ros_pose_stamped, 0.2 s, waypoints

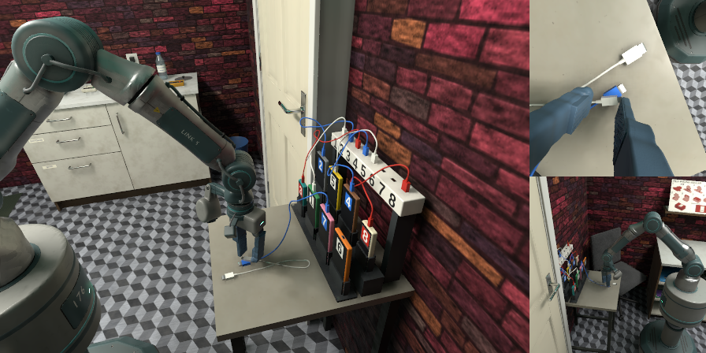R 597 -17 777, -4 3 -100, -70 72 5, 32. Base. Camera 559 -602 1360, 15 84 -52, 97 -22 -6
pose: {position: {x: 0.5969, y: -0.0167, z: 0.7768}, orientation: {x: 0.376, y: -0.926, z: -0.021, w: 0.013}}
gripper: {position: 0.0323}
base: {forward: 0.0000, left: 0.0000, turn_left: 0.000}

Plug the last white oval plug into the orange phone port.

pose: {position: {x: 0.6061, y: -0.0155, z: 0.7754}, orientation: {x: 0.145, y: -0.989, z: -0.020, w: 0.007}}
base: {forward: 0.0000, left: 0.0001, turn_left: 0.000}
